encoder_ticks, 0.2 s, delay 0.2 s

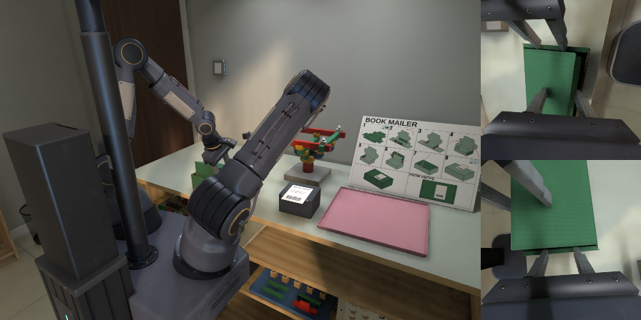R joints 3 47 25 95 -20 41 -59, 489 -4 86, 1 43 -90, 100 -2 0, 50. L joints -37 29 -17 118 -40 28 -38, 446 91 114, 35 -1 -94, -94 2 -35, 54. Torso joints 489. Base. Camera -378 -575 579, 76 54 -37, 56 -82 -4
2081,2578,2336,3129,1820,2513,1379,50,1632,2376,1859,3388,1598,2362,1617,54,489,0,0,2048

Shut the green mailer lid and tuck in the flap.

2077,2582,2330,3131,1814,2508,1382,50,1609,2384,1838,3422,1576,2332,1655,96,489,0,0,2048
